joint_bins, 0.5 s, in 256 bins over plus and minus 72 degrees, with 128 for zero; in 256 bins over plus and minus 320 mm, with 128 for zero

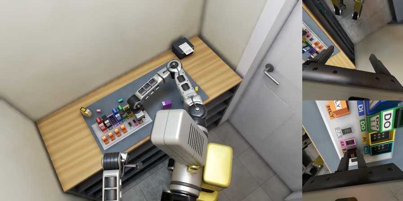R joints 85 62 -94 117 -96 83 10, 385 -251 51, 1 0 -100, 72 -69 0, 23. L joints 135 39 -96 111 -49 98 -106, 318 126 328, 0 0 -100, 0 100 0, 110. Torso joints 416. Base. Camera 97 259 1301, 17 -45 -88, -97 -24 -6

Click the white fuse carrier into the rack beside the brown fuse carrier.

128 128 128 128 128 128 128 87 128 128 128 128 128 128 128 255 128 128 128 128
